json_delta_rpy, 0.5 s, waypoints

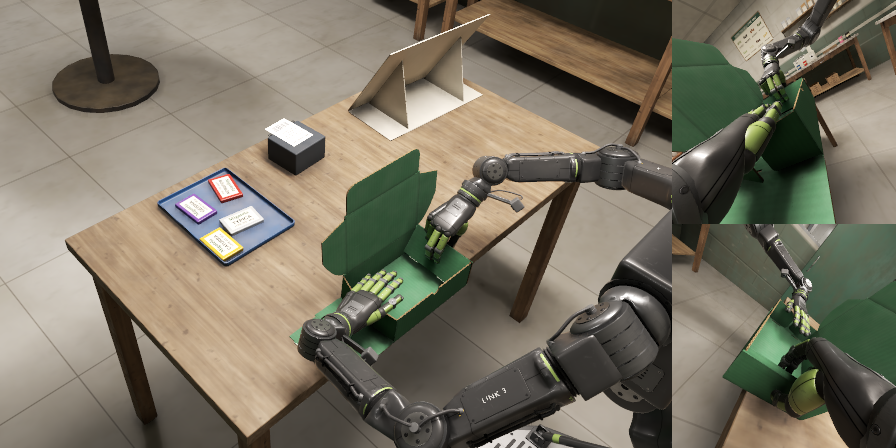R 479 -1 852, 2 23 -97, 3 97 23, 28, tips 15 25 124, 23 68 125, 7 69 124, -10 41 62, -21 40 56. L 464 223 808, -2 -52 -85, -22 84 -51, 28, tips 51 -105 74, 27 -143 97, 4 -153 102, -17 -145 97, -39 -122 86. Base. Camera -57 936 1921, 50 -53 -69, -70 -71 5

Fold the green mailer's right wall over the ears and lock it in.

{"right": {"position": {"x": 0.7, "y": 0.5, "z": -1.8}, "rotation": {"roll": 0.2, "pitch": 0.1, "yaw": 0.0}, "grip": 0.10, "thumb": {"thumb_x": 0.2, "thumb_y": 5.9, "thumb_z": -0.7}, "index": {"index_x": 0.0, "index_y": -2.8, "index_z": 0.4}, "middle": {"middle_x": 0.1, "middle_y": -2.8, "middle_z": 0.4}, "ring": {"ring_x": 0.0, "ring_y": 1.3, "ring_z": -4.8}, "little": {"little_x": 0.1, "little_y": 1.6, "little_z": -3.4}}, "left": {"position": {"x": -3.1, "y": -0.4, "z": -14.7}, "rotation": {"roll": 0.1, "pitch": 0.2, "yaw": -0.2}, "grip": 0.30, "thumb": {"thumb_x": -0.6, "thumb_y": 1.0, "thumb_z": 2.0}, "index": {"index_x": 0.7, "index_y": -0.1, "index_z": -0.2}, "middle": {"middle_x": 0.1, "middle_y": 0.0, "middle_z": 0.0}, "little": {"little_x": -1.4, "little_y": -5.5, "little_z": -8.9}}, "base": {"forward": 0.1, "left": 0.1, "turn_left": 0.0}}
